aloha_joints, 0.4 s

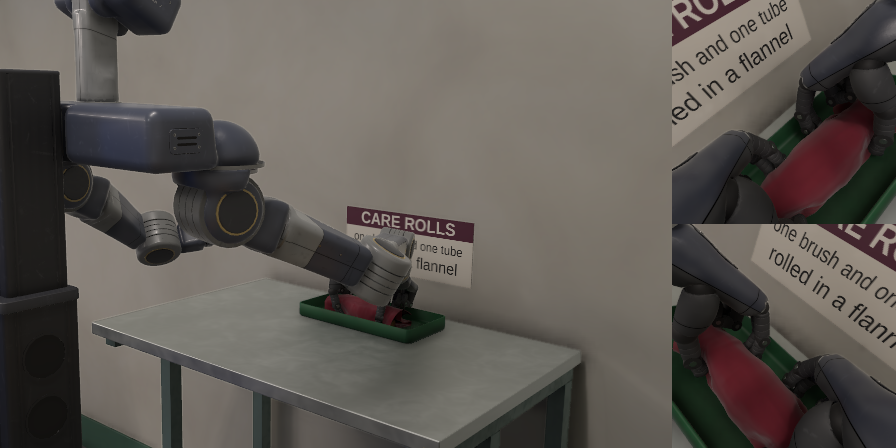R joints 14 67 -71 42 69 -43 5, 712 -60 22, 0 21 -98, 94 33 7, 53, tips 17 10 125, 24 81 125, 7 73 125, -10 43 57, -22 41 53. L joints 8 63 -55 39 57 -47 2, 713 34 21, 0 -21 -98, -94 34 -7, 35, tips 16 -19 124, 24 -73 126, 6 -65 125, -10 -42 57, -22 -41 52. Torso joints 533. Base. Camera -656 -1017 521, 77 62 -17, 63 -78 2
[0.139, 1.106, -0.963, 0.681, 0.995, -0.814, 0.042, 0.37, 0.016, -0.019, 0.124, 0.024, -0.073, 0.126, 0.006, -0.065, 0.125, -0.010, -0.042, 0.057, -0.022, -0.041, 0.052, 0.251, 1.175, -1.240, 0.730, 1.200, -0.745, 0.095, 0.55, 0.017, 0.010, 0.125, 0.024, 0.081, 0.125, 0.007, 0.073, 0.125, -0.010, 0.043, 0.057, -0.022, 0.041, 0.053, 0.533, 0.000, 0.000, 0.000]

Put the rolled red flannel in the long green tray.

[0.138, 1.106, -0.962, 0.677, 0.999, -0.814, 0.034, 0.79, 0.015, 0.001, 0.124, 0.024, -0.092, 0.125, 0.006, -0.091, 0.126, -0.010, -0.041, 0.063, -0.021, -0.039, 0.059, 0.249, 1.174, -1.238, 0.725, 1.204, -0.744, 0.089, 0.78, 0.015, 0.001, 0.125, 0.024, 0.091, 0.125, 0.007, 0.091, 0.125, -0.010, 0.042, 0.061, -0.021, 0.039, 0.059, 0.533, 0.000, 0.000, 0.000]
